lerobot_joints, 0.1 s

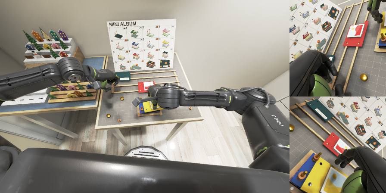R joints 66 27 -85 128 31 -92 79, 381 -9 69, 2 0 -100, 96 28 2, 68, tips 15 5 124, 24 88 126, 6 89 125, -10 40 66, -22 39 60. L joints 71 69 -80 125 64 -53 27, 426 209 99, 0 0 -100, -83 56 0, 9, tips 17 -30 106, 18 -64 108, 6 -43 74, -10 -40 66, -22 -39 59. Torso joints 391. Base. Head 5 57. Camera 92 8 547, 55 5 -84, 9 -100 0
{"right_j1.pos": 65.6, "right_j2.pos": 26.7, "right_j3.pos": -85.4, "right_j4.pos": 128.2, "right_j5.pos": 30.8, "right_j6.pos": -92.4, "right_j7.pos": 79.4, "right_grip.pos": 71, "right_thumb_x.pos": 15.0, "right_thumb_y.pos": 5.2, "right_thumb_z.pos": 124.5, "right_index_x.pos": 23.8, "right_index_y.pos": 88.0, "right_index_z.pos": 125.6, "right_middle_x.pos": 6.4, "right_middle_y.pos": 88.7, "right_middle_z.pos": 125.2, "right_ring_x.pos": -9.8, "right_ring_y.pos": 40.0, "right_ring_z.pos": 65.9, "right_little_x.pos": -21.6, "right_little_y.pos": 38.9, "right_little_z.pos": 59.6, "left_j1.pos": 71.1, "left_j2.pos": 69.4, "left_j3.pos": -79.9, "left_j4.pos": 125.5, "left_j5.pos": 64.1, "left_j6.pos": -53.5, "left_j7.pos": 26.9, "left_grip.pos": 9, "left_thumb_x.pos": 17.2, "left_thumb_y.pos": -30.0, "left_thumb_z.pos": 106.0, "left_index_x.pos": 17.5, "left_index_y.pos": -64.4, "left_index_z.pos": 107.8, "left_middle_x.pos": 6.4, "left_middle_y.pos": -43.3, "left_middle_z.pos": 74.0, "left_ring_x.pos": -9.7, "left_ring_y.pos": -40.2, "left_ring_z.pos": 65.8, "left_little_x.pos": -21.7, "left_little_y.pos": -39.5, "left_little_z.pos": 59.4, "t1.pos": 390.7, "forward.pos": 0.0, "left.pos": 0.0, "turn_left.pos": 0.0, "pan.pos": 4.9, "tilt.pos": 56.6}

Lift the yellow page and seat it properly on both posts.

{"right_j1.pos": 63.8, "right_j2.pos": 27.2, "right_j3.pos": -86.8, "right_j4.pos": 127.2, "right_j5.pos": 28.3, "right_j6.pos": -90.6, "right_j7.pos": 79.3, "right_grip.pos": 71, "right_thumb_x.pos": 15.1, "right_thumb_y.pos": 4.9, "right_thumb_z.pos": 124.4, "right_index_x.pos": 23.9, "right_index_y.pos": 88.1, "right_index_z.pos": 125.6, "right_middle_x.pos": 6.4, "right_middle_y.pos": 89.1, "right_middle_z.pos": 125.2, "right_ring_x.pos": -9.8, "right_ring_y.pos": 40.0, "right_ring_z.pos": 66.2, "right_little_x.pos": -21.5, "right_little_y.pos": 38.9, "right_little_z.pos": 59.9, "left_j1.pos": 71.1, "left_j2.pos": 69.4, "left_j3.pos": -79.9, "left_j4.pos": 125.5, "left_j5.pos": 64.1, "left_j6.pos": -53.5, "left_j7.pos": 26.9, "left_grip.pos": 9, "left_thumb_x.pos": 17.2, "left_thumb_y.pos": -30.1, "left_thumb_z.pos": 106.0, "left_index_x.pos": 17.3, "left_index_y.pos": -64.2, "left_index_z.pos": 107.7, "left_middle_x.pos": 6.4, "left_middle_y.pos": -43.4, "left_middle_z.pos": 74.2, "left_ring_x.pos": -9.8, "left_ring_y.pos": -40.2, "left_ring_z.pos": 65.9, "left_little_x.pos": -21.3, "left_little_y.pos": -39.4, "left_little_z.pos": 58.7, "t1.pos": 390.6, "forward.pos": 0.2, "left.pos": 0.1, "turn_left.pos": 0.0, "pan.pos": 4.9, "tilt.pos": 56.6}
